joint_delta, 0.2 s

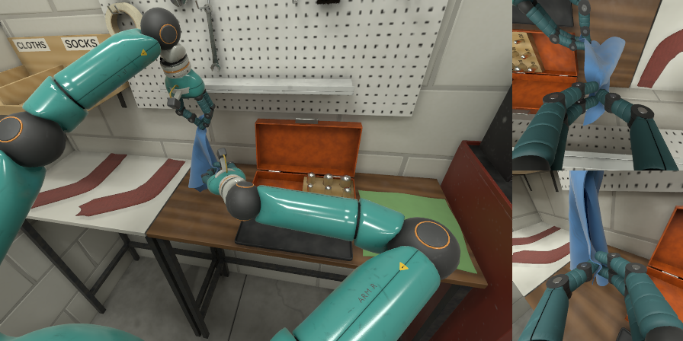R joints 113 77 -67 133 -146 51 -16, 578 -48 174, 79 53 -31, 56 -83 0, 0, tips 0 -6 147, 12 4 148, -12 6 147. L joints 157 28 -91 37 -68 99 130, 626 -11 293, 26 -4 -96, 5 100 -3, 0, tips 0 6 143, 12 -6 145, -12 -5 145. Torso joints 318. Base. Camera 45 -280 596, 78 18 -61, 17 -98 -7

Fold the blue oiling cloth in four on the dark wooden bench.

R521498505506568529510501t500522488i500482491m500483492 L500497500496500501499500t500488493i500511495m500511495 B500500500
